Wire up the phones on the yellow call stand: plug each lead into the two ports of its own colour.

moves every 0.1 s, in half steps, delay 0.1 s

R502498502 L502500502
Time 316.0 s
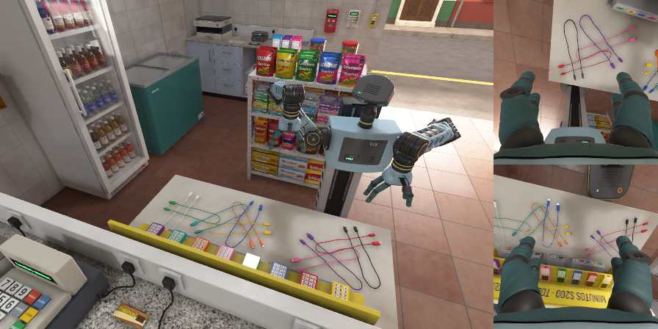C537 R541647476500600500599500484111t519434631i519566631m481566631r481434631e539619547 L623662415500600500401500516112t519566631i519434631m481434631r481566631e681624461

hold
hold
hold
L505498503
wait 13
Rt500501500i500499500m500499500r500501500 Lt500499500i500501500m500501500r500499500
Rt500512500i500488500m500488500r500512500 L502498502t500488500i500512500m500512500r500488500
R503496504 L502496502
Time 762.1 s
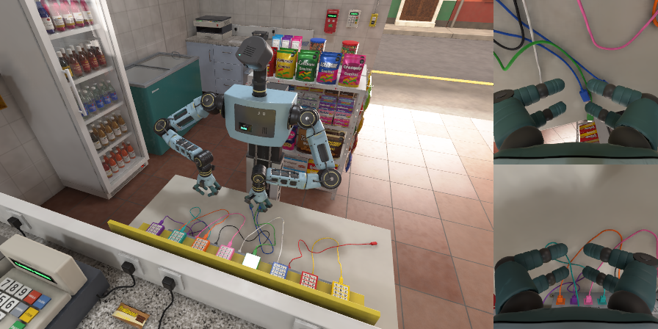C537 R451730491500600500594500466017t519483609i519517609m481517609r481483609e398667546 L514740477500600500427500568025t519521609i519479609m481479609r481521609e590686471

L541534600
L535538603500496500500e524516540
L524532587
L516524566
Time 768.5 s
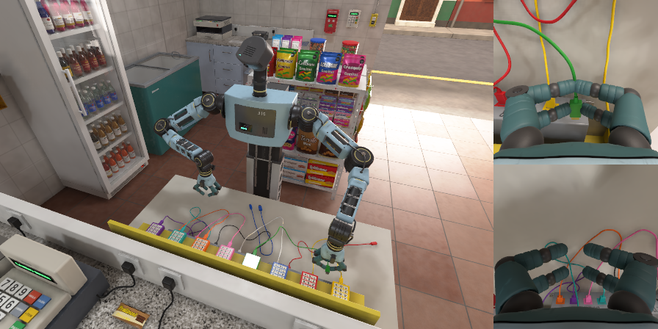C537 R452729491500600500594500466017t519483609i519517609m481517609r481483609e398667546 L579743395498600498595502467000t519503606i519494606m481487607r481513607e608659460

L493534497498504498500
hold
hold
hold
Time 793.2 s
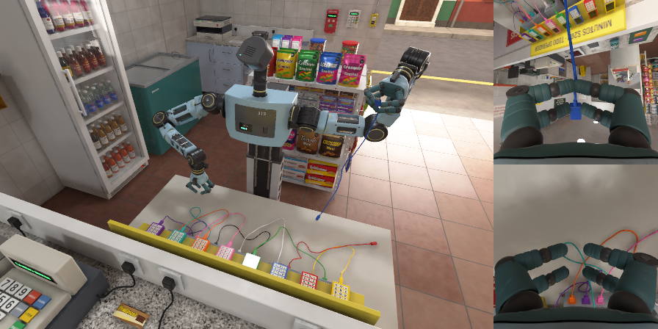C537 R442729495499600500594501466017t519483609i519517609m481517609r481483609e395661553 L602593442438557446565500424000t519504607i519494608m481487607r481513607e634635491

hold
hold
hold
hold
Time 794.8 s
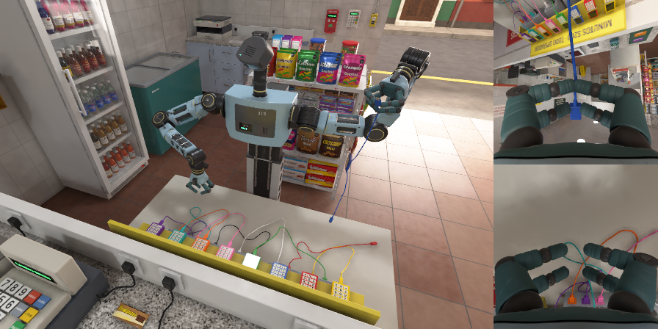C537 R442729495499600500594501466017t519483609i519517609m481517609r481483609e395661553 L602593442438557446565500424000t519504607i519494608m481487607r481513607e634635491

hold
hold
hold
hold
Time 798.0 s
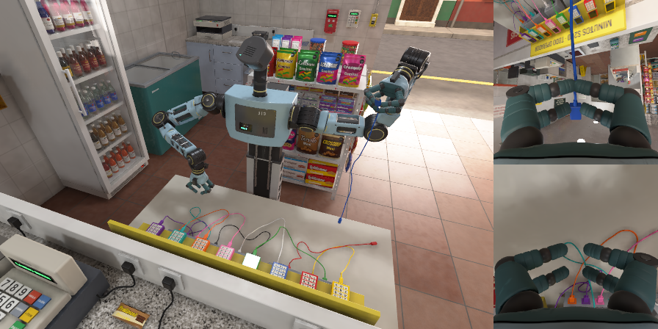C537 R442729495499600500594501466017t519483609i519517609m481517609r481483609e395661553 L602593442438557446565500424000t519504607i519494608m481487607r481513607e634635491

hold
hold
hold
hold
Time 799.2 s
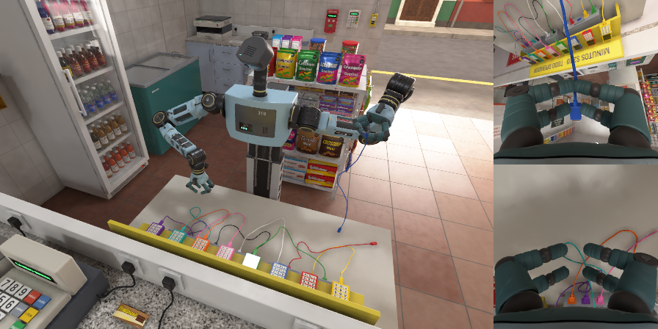C537 R442729495499600500594501466017t519483609i519517609m481517609r481483609e395661553 L598622438448572454566500425000t519504607i519494608m481487607r481513607e636646501

L428678452529490468500e503498518
L423676447529488468500e505478493
L421674447529486470500e502464465
L421676447530484472500e497456438
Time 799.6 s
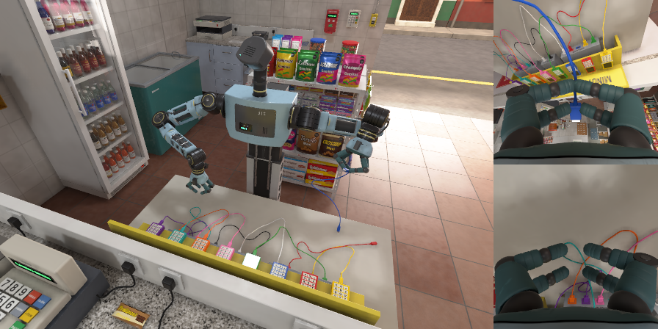C537 R442729495499600500594501466017t519483609i519517609m481517609r481483609e395661553 L585656429467588467571500430000t519504607i519494608m481487607r481513607e636646504

L426680450528482475500
L431682454526478475500
L436686459526474477500
L438688462525470479500
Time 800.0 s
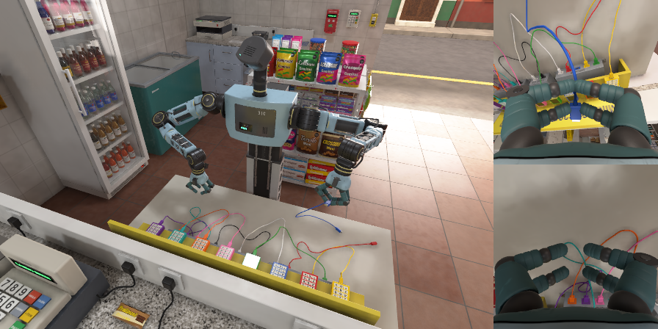C537 R442729495499600500594501466017t519483609i519517609m481517609r481483609e395661553 L574685421483596479578501438000t519504607i519494608m481487607r481513607e634638489

L441690464525468481500
L445692463523468484500e415492359
L446692461522470486500e393506361
L449688456518474487500
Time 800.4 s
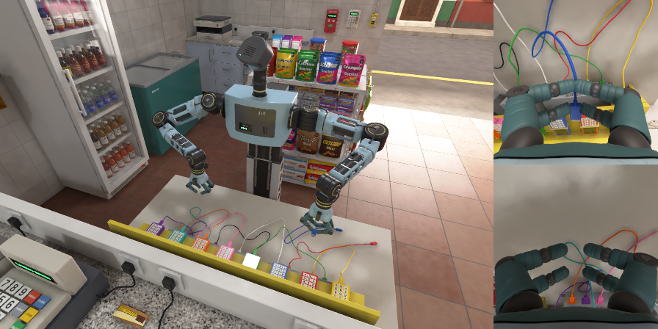C537 R442729495499600500594501466017t519483609i519517609m481517609r481483609e395661553 L566713416494599491587501451000t519504607i519494608m481487607r481513607e626636473

L453670454513480492500
L459648451505488495500
L467612455
L477578463
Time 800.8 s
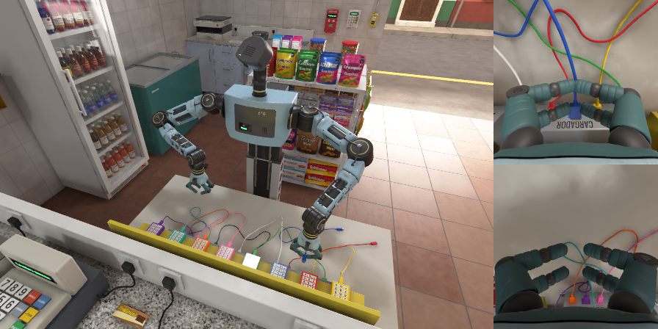C537 R442729495500600500594501466017t519483609i519517609m481517609r481483609e395660553 L558742407500600499592500460000t519504607i519494608m481487607r481513607e603644452

L486544476
L491522485
hold
hold
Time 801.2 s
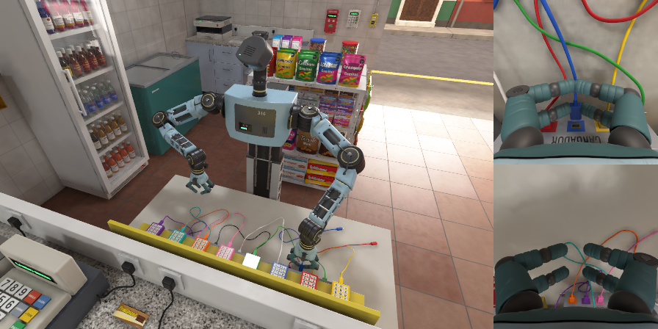C537 R442729495499600500594501466017t519483609i519517609m481517609r481483609e395660553 L557748404499600498592500461000t519504607i519494608m481487607r481513607e599647450

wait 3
L500500502
L500500500
L497498496502498498500
L494498491504498497500
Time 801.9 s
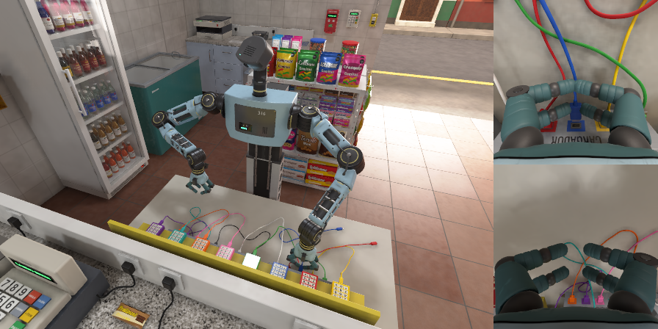C537 R442729495500600500594500466017t519483609i519517609m481517609r481483609e395660553 L557748404499600498592500461000t519504607i519494608m481487607r481513607e598647450

L492498489
L492500487
L494500489
L496500489
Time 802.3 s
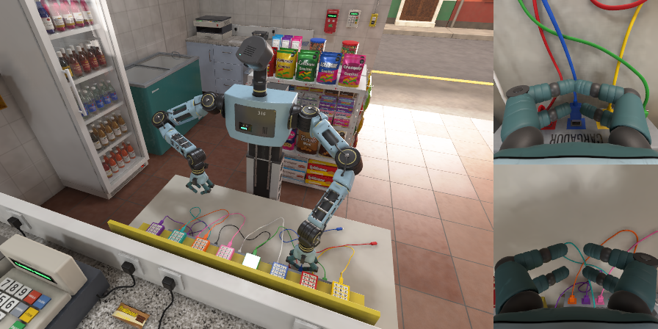C537 R442729495500600500594500466017t519483609i519517609m481517609r481483609e395660553 L556748401500600499592500461000t519504607i519494608m481487607r481513607e596648449

L494498487
L494498487
L493498485
L493500483
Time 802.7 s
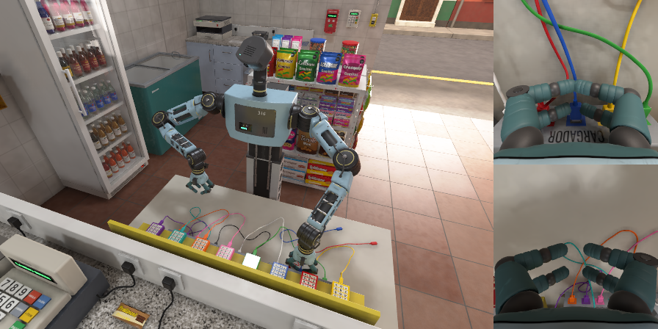C537 R442729495499600500594500466017t519483609i519517609m481517609r481483609e395660553 L555748400500600500592500461000t519504607i519494608m481487607r481513607e594649449

L492500481
L492500481
hold
hold
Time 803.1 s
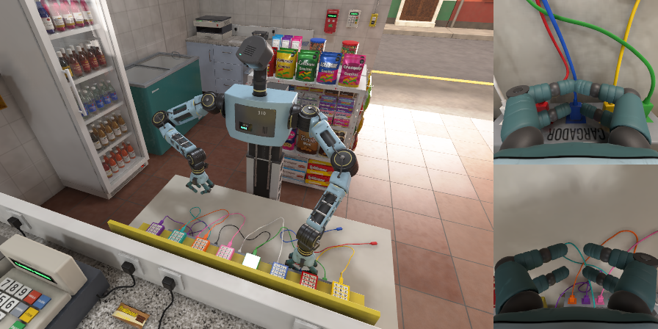C537 R442729496499600500594500466017t519483609i519517609m481517609r481483609e395661553 L554748398500600499592500461000t519504607i519494608m481487607r481513607e592650448

hold
hold
L497498494e495492497
L500498502t500486487
L501498504t500492492i500515484m500517486r500483486
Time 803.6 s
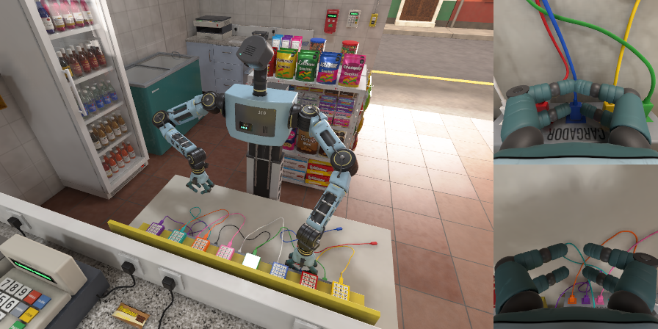C537 R443729496499600500594500466017t519483609i519517609m481517609r481483609e395661553 L554748398500600499592500461000t519504607i519494608m481487607r481513607e592649448

Lt500504499i500501496m500506496r500495496
Lt500514502i500489501m500496502r500504502
Lt500515503i500487502m500494502r500506502
L500498500t500513502i500487502m500494502r500505502
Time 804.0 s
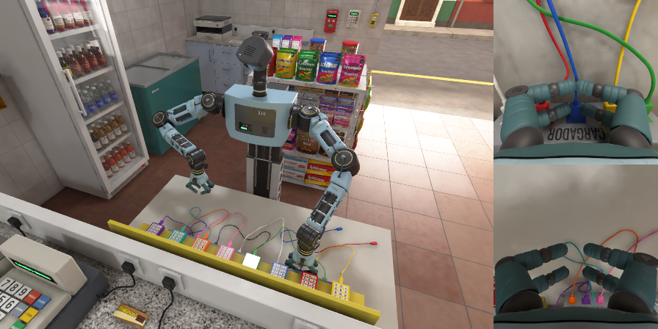C537 R442729495500600500594500466017t519483609i519517609m481517609r481483609e395660553 L554748399500600499592500461005t519511608i519490607m481485608r481515608e593648448

Lt500505501i500493501r500504501
Lt500501500i500498500m500499500r500502500
Lt500499500r500500501
Lt500499500r500499500
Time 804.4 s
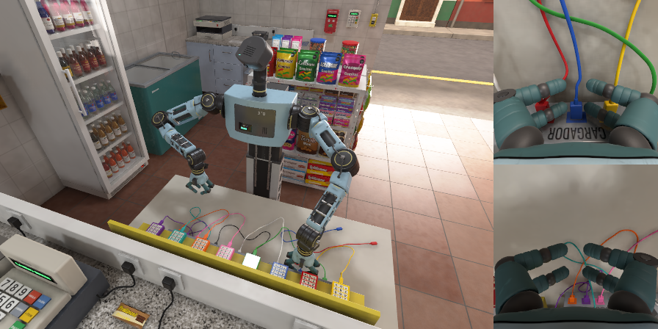C537 R442729495500600500594500466017t519483609i519517609m481517609r481483609e395660553 L554748398500600500592500461022t519520609i519481609m481481609r481520609e593649448

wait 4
L500498502
hold
L500496502
hold
hold
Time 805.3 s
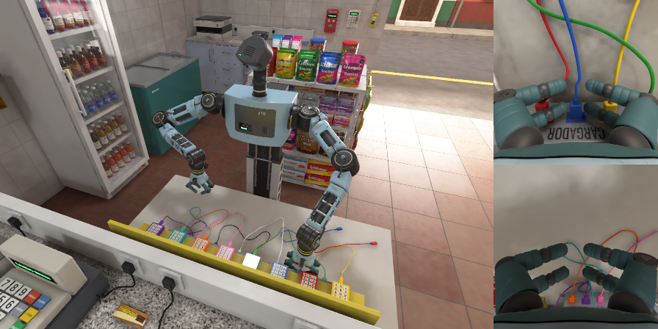C537 R442729495500600500594500466017t519483609i519517609m481517609r481483609e395660553 L554748398500600500592500461021t519519609i519481609m481481609r481519609e593648448

hold
L500474502
L503444506500496500500
L514406522500476500500
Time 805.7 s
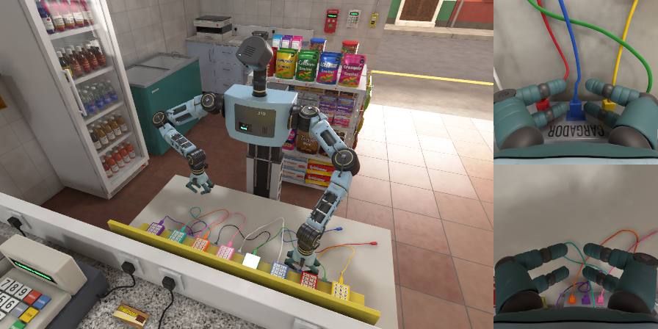C537 R442729495500600500594500466017t519483609i519517609m481517609r481483609e395660553 L554745398500600499592500462021t519519609i519481609m481481609r481519609e594647448

L531388545500450500500
L559404577500420500500e601446553
L582436605502398500500e616462579
L597470623502384500500e615484595
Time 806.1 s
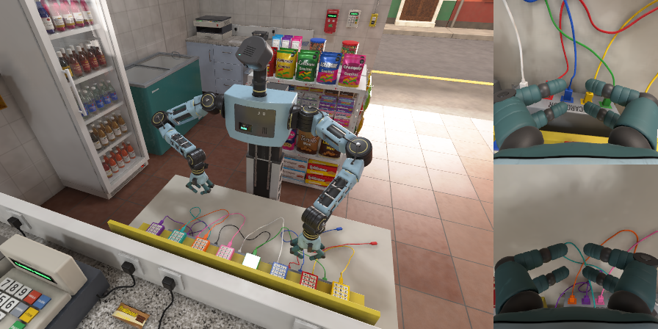C537 R442729495500600500594500466017t519483609i519517609m481517609r481483609e395660553 L562729408501600499600499497021t519519609i519481609m481481609r481519609e610638456

L600488624502376500500e607500607
L599496620502374500500e596506617
L598500614502372502500
L602500614502372502500
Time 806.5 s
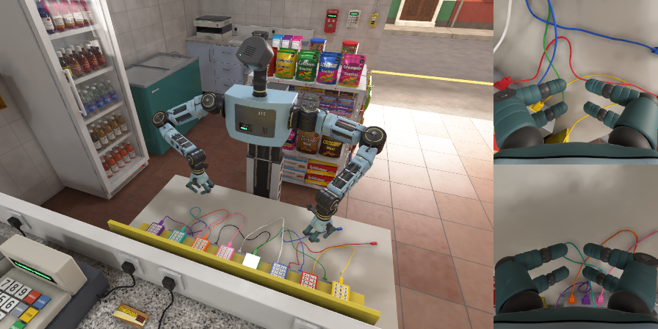C537 R442729495500600500594500466017t519483609i519517609m481517609r481483609e395661553 L578728427501600499579500561021t519519609i519481609m481481609r481519609e627638475

L606502613502372502500
L612512614502376500500e549510656
L611528608502382500500
L591566587502400500500e515498585
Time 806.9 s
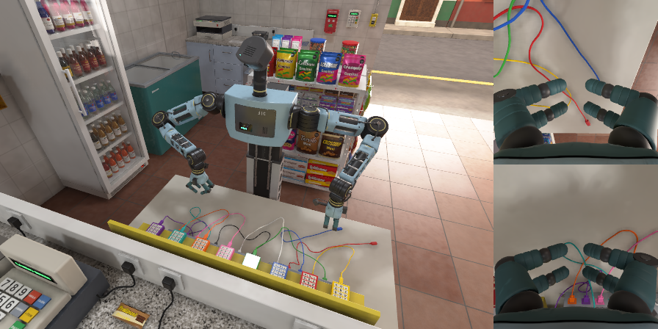C537 R442729495500600500594500466017t519483609i519517609m481517609r481483609e395661553 L596730445500600500520500598021t519519609i519481609m481481609r481519609e636639500

L566596561502420500500e503482508
L537602534502450498500e493484452
L517586515e491490437
L505554505e491498451
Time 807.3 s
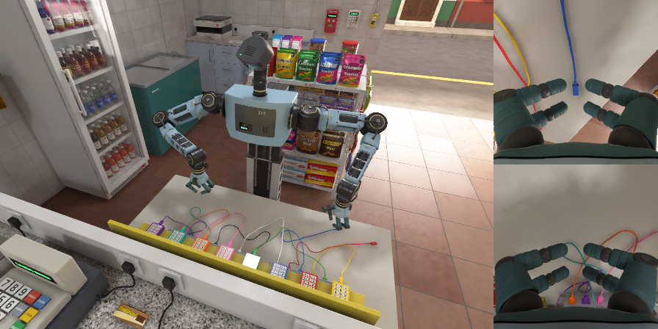C537 R442729495500600500594500466017t519483609i519517609m481517609r481483609e395661553 L604743452500600501485499599021t519519609i519481609m481481609r481519609e637638501

L501528504500498500500e494498469
L499510504
hold
hold
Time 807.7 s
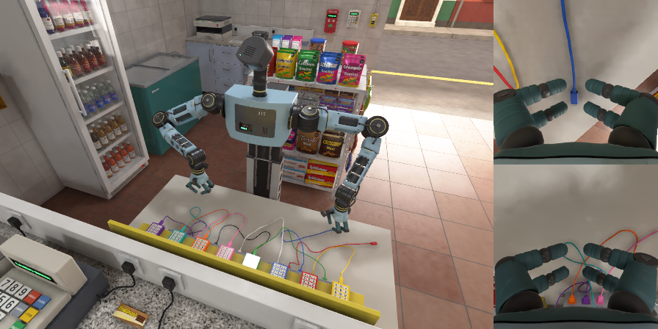C537 R442729495500600500594501466017t519483609i519517609m481517609r481483609e395661553 L605748453500600501483499599021t519519609i519481609m481481609r481519609e635637494

hold
hold
hold
L498508498498498500500
L497520496498496500500
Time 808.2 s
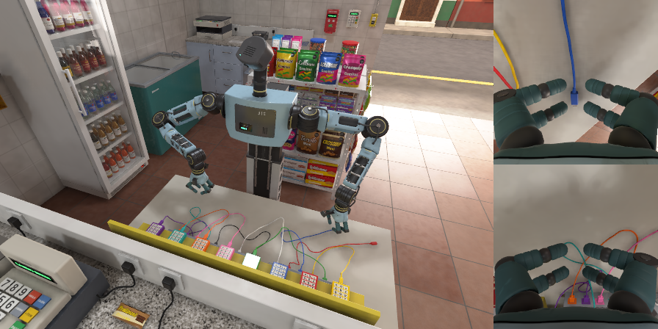C537 R442729495500600500594501466017t519483609i519517609m481517609r481483609e395661553 L605749453500600501483499599021t519519609i519481609m481481609r481519609e635637494

L495532497498494500500
L498536498
L498532500498496500500
L498524500
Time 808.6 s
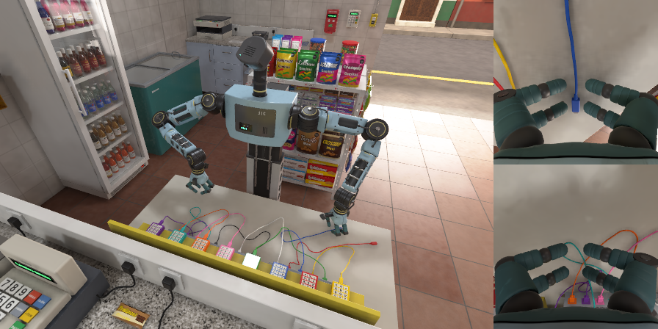C537 R442729495500600500594501466017t519483609i519517609m481517609r481483609e395661553 L604754452500600500481500598021t519519609i519481609m481481609r481519609e633639489

L500514502
L500510502
Lt500496501i500504501m500504501r500496501
hold
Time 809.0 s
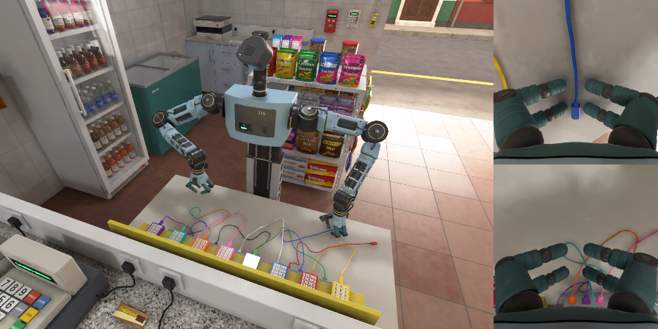C537 R442729495500600500594500466017t519483609i519517609m481517609r481483609e395661553 L604755452500600499480501598020t519518608i519482608m481482608r481518608e633639488

Lt500496501i500504501m500504501r500496501
Lt500496501i500504501m500504501r500496501
Lt500496501i500504501m500504501r500496501
Lt500496501i500504501m500499501r500501501
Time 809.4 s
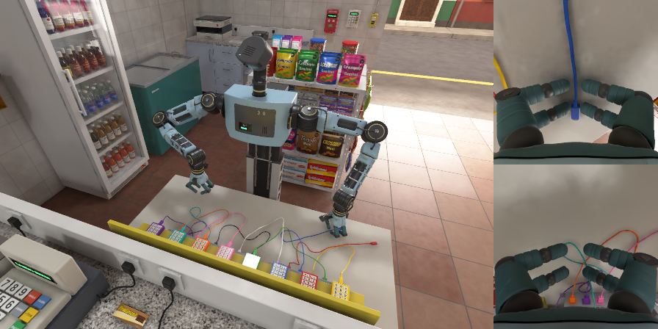C537 R442729495500600500594500466017t519483609i519517609m481517609r481483609e395661553 L604755452500600499480501598010t519512608i519487608m481486608r481513608e633639488

Lt500496501i500504501
Lt500496501i500504501
Lt500496501i500504501
Lt500496501i500504501
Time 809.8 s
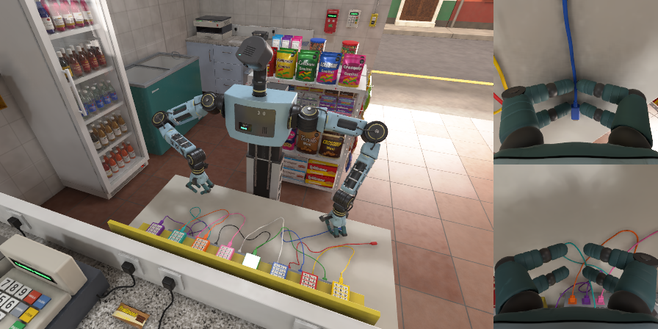C537 R442729495500600500594500466017t519483609i519517609m481517609r481483609e395661553 L604755452500600499480501598001t519508608i519491608m481486608r481513608e633639487

Lt500496501i500504501
Lt500498499i500504498m500504499r500497499
Lt500492493i500514489m500514490r500486490
Lt500487487i500521479m500522481r500478481
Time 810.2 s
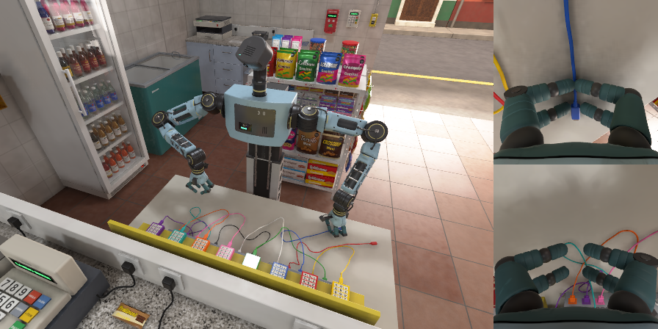C537 R442729495500600500594500466017t519483609i519517609m481517609r481483609e395661553 L604755452500600499480501598000t519505608i519493608m481488607r481512607e633639488

Lt500485485i500522476m500522478r500478478
Lt500486486i500520478m500521479r500479479
Lt500486487i500520479m500521480r500479480
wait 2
L498480500500502500500
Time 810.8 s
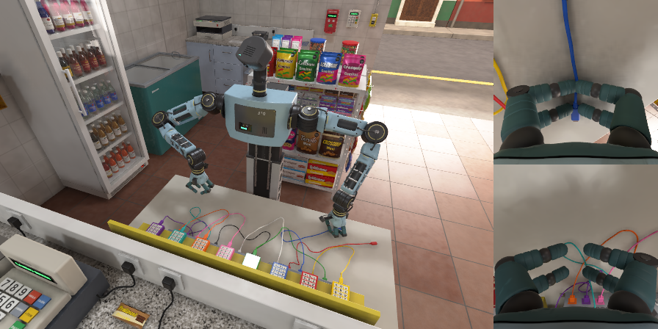C537 R442729495500600500594500466017t519483609i519517609m481517609r481483609e395661553 L604756452500600499480501598000t519504606i519495606m481489606r481511606e633640487

L491452497498506500500
L477416488498522500500
L460390481498544500500
L440370470500570500500
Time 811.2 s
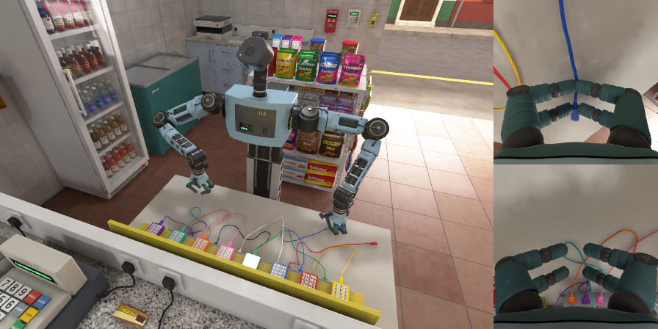C537 R443729495499600500594501466017t519483609i519517609m481517609r481483609e395661553 L601745450500600498490501599000t519504606i519495606m481489607r481510607e635637494

L426360463500592500500
L416364454500606500500
L412376451502612500500
L405396446502616500500
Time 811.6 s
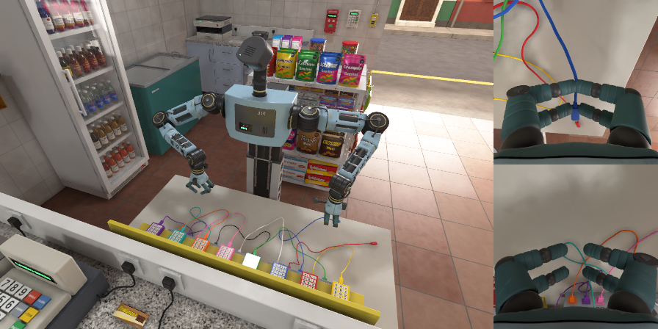C537 R442729495500600500594501466017t519483609i519517609m481517609r481483609e395661553 L589724443499600499542502591000t519504606i519495606m481489607r481510607e635635494

L398418443502616500500
L389448437500616502500
L384474432500616502500
L379502426500614500500
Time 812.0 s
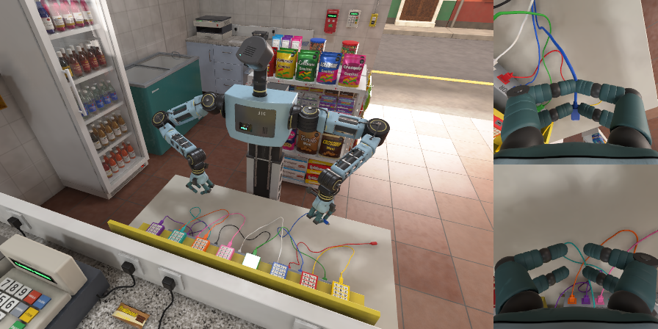C537 R442729495499600500594501466017t519483609i519517609m481517609r481483609e395661553 L571714433499600500589501547000t519504606i519495606m481489607r481510607e629638479

L376524423500614500500
L373542415500610500500e388528378
L372552409498602502500m500521479e374528387
L381552406498580502500
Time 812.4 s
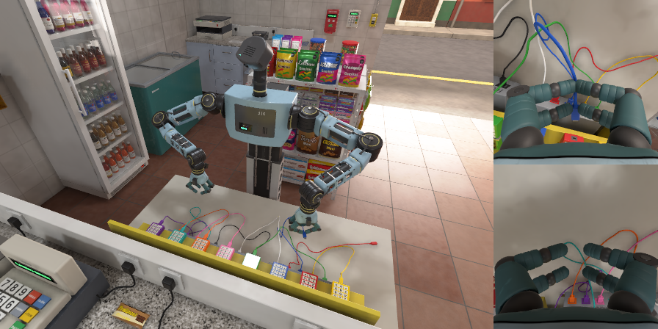C537 R442729495499600500594501466017t519483609i519517609m481517609r481483609e395660553 L551719419499600502599501486000t519504606i519495606m481489607r481510607e612642459

L400548410496554501500
L428538426496530501500
L455528443
L477516463
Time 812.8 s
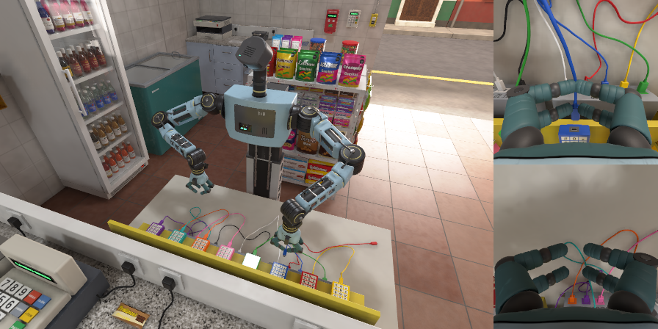C537 R442729495500600500594500466017t519483609i519517609m481517609r481483609e395661553 L537726406500600502592501462000t519504606i519495606m481489607r481510607e595647449

L492508479
hold
hold
hold
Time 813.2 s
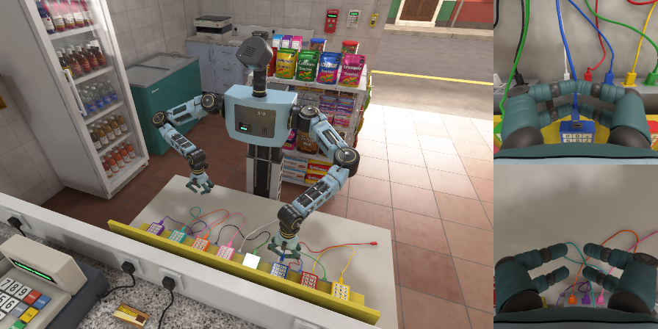C537 R442729495500600500594500466017t519483609i519517609m481517609r481483609e395661553 L536727403500600501592501462000t519504606i519495606m481489607r481510607e593647448

hold
hold
L502500498496500501500
L501500494494500499500
L500500490
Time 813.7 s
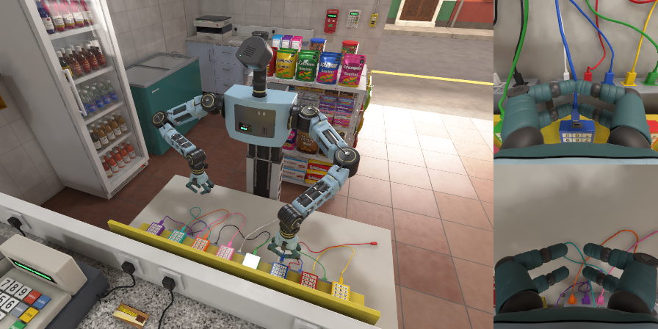C537 R442729495500600500594500466017t519483609i519517609m481517609r481483609e395661553 L536727402499600500592501462000t519504606i519495606m481489607r481510607e593647448

L500500490
L498498490
L496498491
L496498489
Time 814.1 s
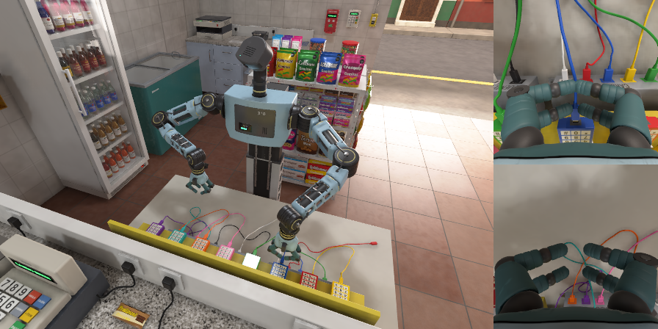C537 R442729495500600500594500466017t519483609i519517609m481517609r481483609e395661553 L536727400500600499592500462000t519504606i519495606m481489607r481510607e592648447

L496498487
L495500485
L492500481
hold
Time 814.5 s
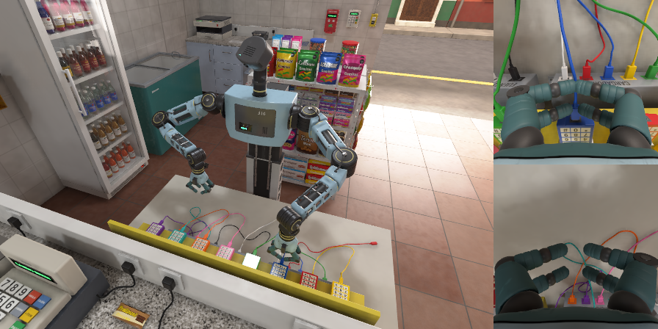C537 R442729496499600500594500466017t519483609i519517609m481517609r481483609e395661553 L535727399500600499592500462000t519504606i519495606m481489607r481510606e590648447

hold
hold
hold
L500498498
L502498502t500487488m500521480
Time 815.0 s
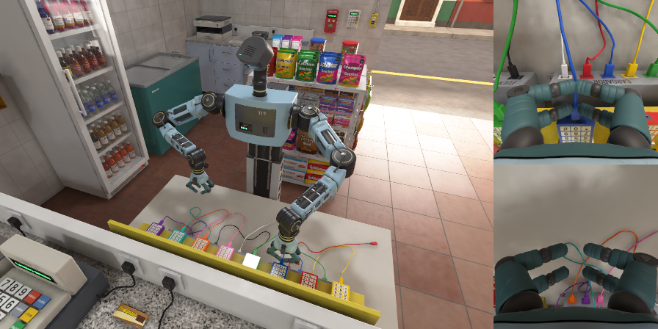C537 R442729495499600500594500466017t519483609i519517609m481517609r481483609e395661553 L535727398500600498592500462000t519504606i519495606m481489607r481510606e589648447

L503498504t500492492i500514486m500517486r500484486
Lt500503499i500501497m500505497r500495497
Lt500511502i500490502m500496502r500505502
Lt500512503i500488503m500495502r500506502
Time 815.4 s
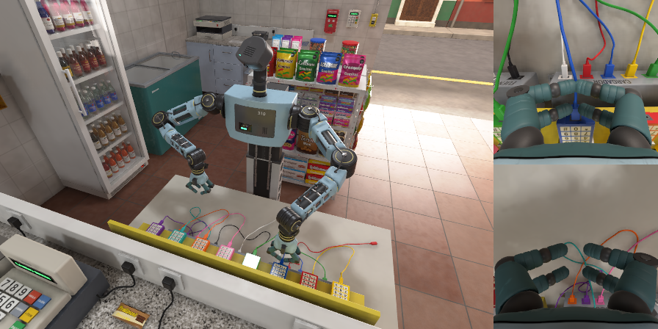C537 R442729495500600500594500466017t519483609i519517609m481517609r481483609e395661553 L535727399500600498592500462000t519506606i519494607m481488607r481511607e590648447

Lt500512503i500488503m500495502r500506502
Lt500507502i500494502m500496502r500505502
Lt500501501m500499501r500502501
Lt500498500r500499500
